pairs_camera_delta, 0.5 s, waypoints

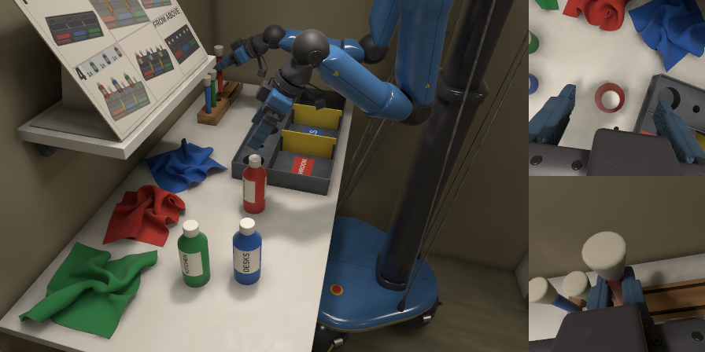R -155 -389 1353, -84 27 48, 25 -59 77, 17. L -18 -104 895, -49 66 56, 8 -61 79, 94. Base. Camera 704, 3 -79 -62

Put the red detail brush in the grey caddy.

R: position x=+2 y=-3 z=-4 grip=-17 | L: position x=+0 y=+0 z=+0 | base forward=+0 left=+0 turn_left=+0.0
